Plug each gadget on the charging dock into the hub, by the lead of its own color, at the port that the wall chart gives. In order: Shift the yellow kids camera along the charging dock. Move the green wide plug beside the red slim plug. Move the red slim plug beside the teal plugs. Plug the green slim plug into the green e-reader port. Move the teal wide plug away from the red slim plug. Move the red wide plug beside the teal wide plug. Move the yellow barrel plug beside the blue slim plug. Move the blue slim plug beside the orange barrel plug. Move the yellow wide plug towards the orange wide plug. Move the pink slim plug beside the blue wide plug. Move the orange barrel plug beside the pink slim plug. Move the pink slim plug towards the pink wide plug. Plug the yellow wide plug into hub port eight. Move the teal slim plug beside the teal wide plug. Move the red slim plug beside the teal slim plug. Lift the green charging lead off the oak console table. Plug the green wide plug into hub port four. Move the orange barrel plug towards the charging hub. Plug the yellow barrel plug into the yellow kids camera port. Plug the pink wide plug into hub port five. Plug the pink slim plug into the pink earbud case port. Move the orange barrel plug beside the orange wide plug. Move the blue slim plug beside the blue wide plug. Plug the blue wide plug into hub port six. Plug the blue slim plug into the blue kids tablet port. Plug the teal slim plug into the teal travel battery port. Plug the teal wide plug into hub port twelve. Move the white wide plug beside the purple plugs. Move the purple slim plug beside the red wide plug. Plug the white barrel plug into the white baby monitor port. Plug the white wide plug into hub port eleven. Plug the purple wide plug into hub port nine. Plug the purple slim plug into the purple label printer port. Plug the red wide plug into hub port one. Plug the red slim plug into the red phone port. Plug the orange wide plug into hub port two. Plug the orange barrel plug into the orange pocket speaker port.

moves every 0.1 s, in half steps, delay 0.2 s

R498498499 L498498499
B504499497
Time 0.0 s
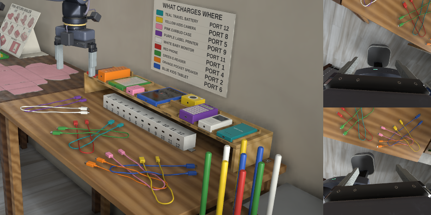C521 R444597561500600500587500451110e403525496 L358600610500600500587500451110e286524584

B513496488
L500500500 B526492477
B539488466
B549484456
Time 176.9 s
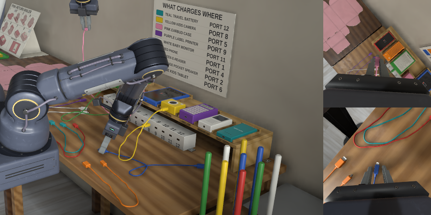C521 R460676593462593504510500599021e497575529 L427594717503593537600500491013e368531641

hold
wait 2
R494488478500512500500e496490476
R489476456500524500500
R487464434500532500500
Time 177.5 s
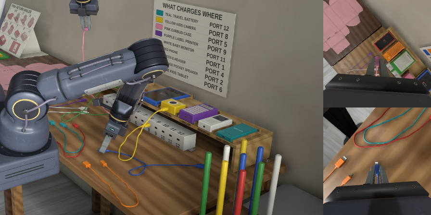C521 R460676592462592504511500599012e497575529 L427594717503593537600500491013e368531641

R487456426500540500500
R498446423500550500500
R512438425500560500500
R527434433499566502500
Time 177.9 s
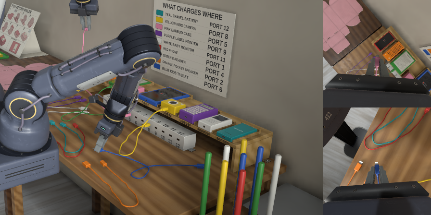C521 R458668578465593514537499593012e491564515 L427594716503593537600500491013e368531641

R538428436499572502500
R543424441499572502500
R544426444500572500500
R550432445500574500500e350410534
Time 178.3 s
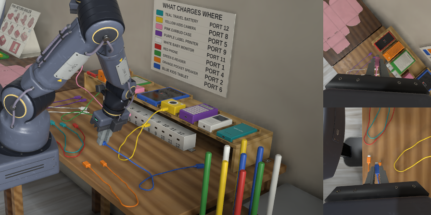C521 R464654564476593529576500565012e470545495 L427594716503593537600500491013e368531641

R557442451500574500500e372422575
R575458462500574500500
R590478475500572500500
R599492477502572501500
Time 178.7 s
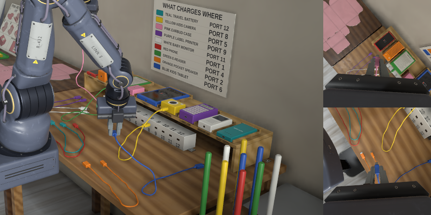C521 R475640553494593537599500516012e440527500 L427594717503593537600500491013e368531641

R603498480501574498500
R602500482501574498500
R600500484501574498500
R595506485500572500500
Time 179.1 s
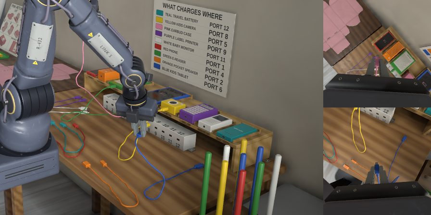C521 R496639549513593535593500464012e442528499 L427594716503593537600500491013e368531641

R587518486500570500500
R569540490498562499500
R556560492498560499500
R545570494499558498500e575530552
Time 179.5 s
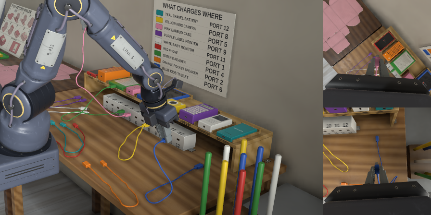C521 R516642546528593524564501423012e452532498 L427594716503593538600500491013e368531641

R545576496501558498500e575532566
R545578496501556498500e575536583
R543576495498556499500e570542587
R536566495498548499500
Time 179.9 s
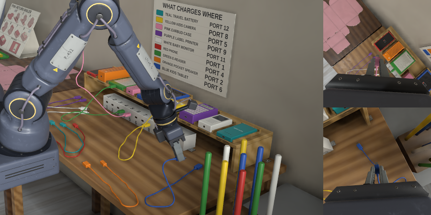C521 R526658545536593511527501404012e467539507 L427594716503593538600500491013e368531641

R530558496500540500500
R518544496501526498500
R509536498501514498500
R502518501
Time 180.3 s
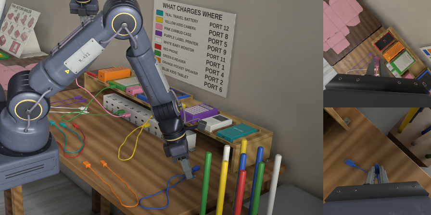C521 R534671544537593498495500400012e480547522 L427594716503593538600500491013e368531641

R499506498
hold
hold
R498498501500492500500
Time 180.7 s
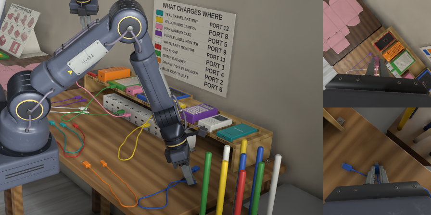C521 R535675544538593497492500400012e483550527 L427594716503593537600500491013e368531641

R499496502500484500500
R500494500500478500500
R499496498500478500500
R498496499500478500500
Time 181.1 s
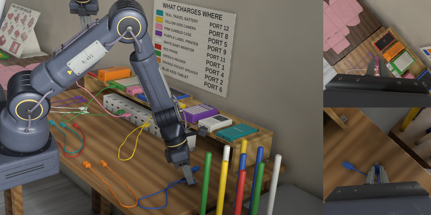C521 R535675544538593500499500400012e483550526 L427594716503593537600500491013e368531641

R498496501500478500500
R499494502500478500500
R500496500500478500500
R500496500500478500500
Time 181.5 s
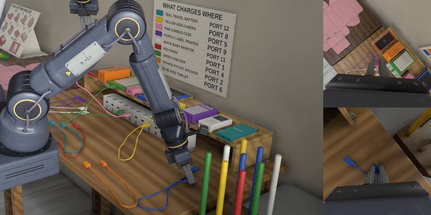C521 R535674544537593506515500401012e482550522 L427594716503593537600500491013e368531641

R498496499500478500500
R498496499500478500500
R500496500500478500500
R500496500500478500500
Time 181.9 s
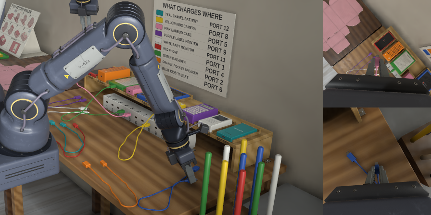C521 R535674545536593511531500405012e482551515 L427594716503593537600500491013e368531641

R498498499500478500500
R498500499502478499500
R500502500502478499500
R500502500500478500500
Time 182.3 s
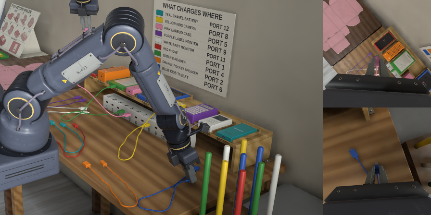C521 R535673545533593517546500411012e482553507 L427594716503593537600500491013e368531641

R499500502500478500500
R499500502500478500500
R498502499500478500500
R498502499500478500500
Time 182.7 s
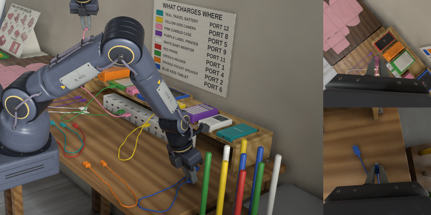C521 R536674545530593523560500420012e483558498 L427594716503593537600500491013e368531641

R498502501500478500500
R499500502500478500500
R500500500501478498500
R500502500501478498500
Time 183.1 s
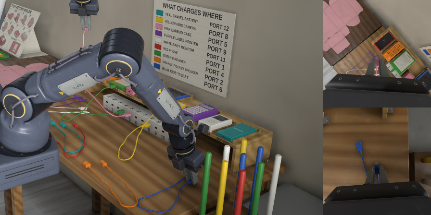C521 R536675545526593527572500431012e483563491 L427594716503593537600500491013e368531641

R500500500500480500500
R499500502500488500500
hold
hold
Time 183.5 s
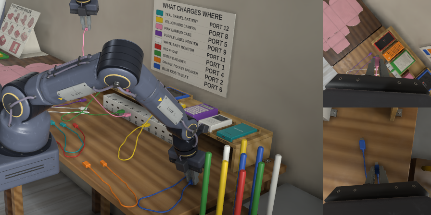C521 R536675545522593531581500442012e482568485 L427594716503593537600500491013e368531641

hold
hold
R498498499500500500512
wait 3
R498494499500500500504
